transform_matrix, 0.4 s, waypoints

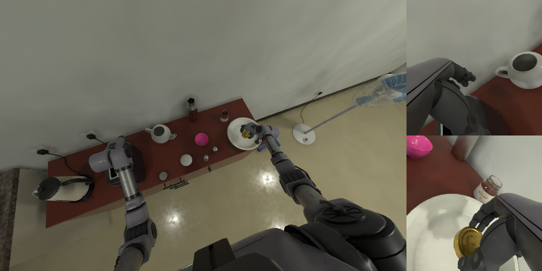R 450 -439 82, 0 0 -100, 94 34 0, 52, tips 15 11 124, 23 78 125, 5 79 125, -12 42 56, -28 39 51. L 548 297 276, 0 0 -100, -100 0 0, 96, tips 15 12 123, 26 -105 124, 5 -106 125, -16 -106 122, -40 -102 103. Base. Camera 212 -19 1003, 34 -13 -93, -35 -94 0
right matrix: -0.344 0.939 0.000 0.450 0.939 0.344 0.005 -0.439 0.004 0.002 -1.000 0.082; gripper: 0.052; thumb: 0.015 0.011 0.124; index: 0.023 0.078 0.125; middle: 0.005 0.079 0.125; ring: -0.012 0.042 0.056; little: -0.028 0.039 0.051
left matrix: 0.000 -1.000 0.001 0.548 -1.000 0.000 0.001 0.297 -0.001 -0.001 -1.000 0.276; gripper: 0.096; thumb: 0.015 0.012 0.123; index: 0.026 -0.105 0.124; middle: 0.005 -0.106 0.125; ring: -0.016 -0.106 0.122; little: -0.040 -0.102 0.103
base: 0.000 0.000 0.000

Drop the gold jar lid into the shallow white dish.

right matrix: -0.344 0.939 0.000 0.450 0.939 0.344 0.003 -0.439 0.003 0.001 -1.000 0.073; gripper: 0.037; thumb: 0.016 0.030 0.122; index: 0.022 0.068 0.124; middle: 0.005 0.069 0.123; little: -0.027 0.039 0.052
left matrix: 0.001 -1.000 0.000 0.547 -1.000 -0.001 0.000 0.297 0.000 0.000 -1.000 0.276
